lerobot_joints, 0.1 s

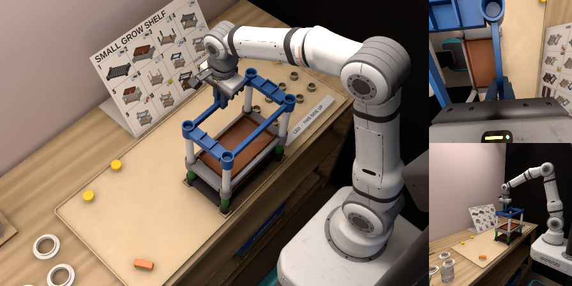R joints -5 11 107 0 62 93, 519 43 281, 0 0 -100, 100 3 0, 11. Torso joints 481. Base. Camera -27 625 1286, 39 -40 -83, -71 -70 0
{"j1.pos": -5.3, "j2.pos": 11.5, "j3.pos": 106.6, "j4.pos": 0.1, "j5.pos": 61.9, "j6.pos": 93.5, "grip.pos": 10, "t1.pos": 480.5, "forward.pos": 0.0, "left.pos": 0.0, "turn_left.pos": 0.0}

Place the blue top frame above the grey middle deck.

{"j1.pos": -5.3, "j2.pos": 11.8, "j3.pos": 106.8, "j4.pos": 0.2, "j5.pos": 61.6, "j6.pos": 93.5, "grip.pos": 0, "t1.pos": 480.6, "forward.pos": 0.0, "left.pos": 0.0, "turn_left.pos": 0.0}
